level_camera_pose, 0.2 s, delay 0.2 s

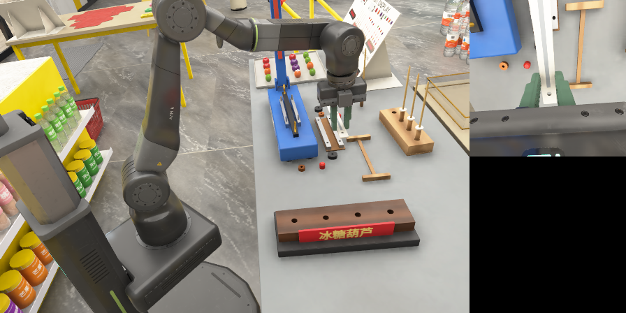R 201 537 795, 1 100 -1, 100 -1 0, 21. Base. Camera 664, -9 60 79, 99 15 0
R550634449501600499600499500021 B500500500

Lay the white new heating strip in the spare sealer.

R535632468500600500600500501000
